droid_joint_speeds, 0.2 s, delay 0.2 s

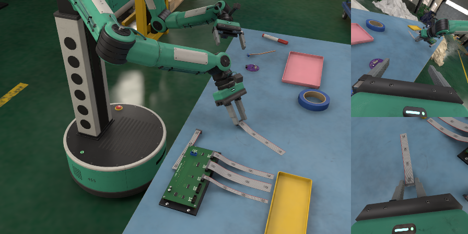R joints 74 43 -100 85 -141 64 91, 734 -341 25, 52 -30 -80, -49 -87 0, 29. L joints 12 10 -12 105 -115 64 -34, 597 52 101, 42 -85 -32, -82 -51 25, 110. Torso joints 659. Camera 886 -1382 841, -28 74 -62, 94 35 0

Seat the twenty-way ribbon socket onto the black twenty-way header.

[0.04, 0.02, 0.02, 0.05, 0.03, 0.04, -0.02, 0.83, 0.00, 0.00, 0.00, 0.00, 0.00, 0.00, 0.00, 0.00, 0.001]
